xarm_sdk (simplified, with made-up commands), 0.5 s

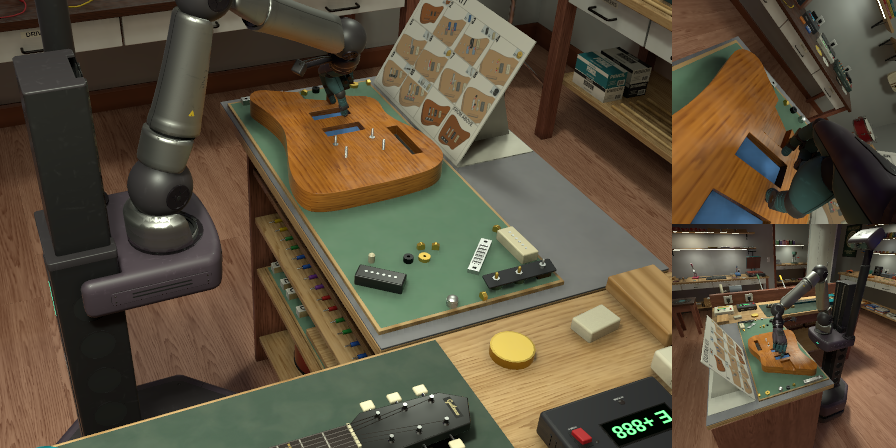R 511 239 934, 23 -1 -97, 1 100 0, 30, tips 15 16 124, 15 78 125, 7 43 74, -10 40 66, -22 39 59. Base. Camera -184 -1321 1831, 33 74 -58, 92 -39 2
arm.set_servo_cartesian([510.6, 238.9, 934.3, -179.8, 13.4, 179.5])
arm.set_gripper_position(263)
arm.move_thumb(14.5, 15.8, 124.4)
arm.move_index(15.2, 77.8, 125.4)
arm.move_middle(6.6, 43.3, 73.7)
arm.move_ring(-10.2, 40.0, 65.7)
arm.move_little(-21.7, 39.0, 59.2)
base.move(0.0, 0.0, 0.0)

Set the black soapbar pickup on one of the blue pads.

arm.set_servo_cartesian([473.3, 105.3, 961.2, -179.8, 10.1, 170.4])
arm.set_gripper_position(268)
arm.move_thumb(14.8, 15.0, 124.4)
arm.move_index(14.9, 77.7, 125.3)
arm.move_middle(6.6, 43.3, 73.5)
arm.move_ring(-10.2, 39.8, 65.2)
arm.move_little(-21.4, 39.0, 59.3)
base.move(-0.1, 0.0, 0.0)
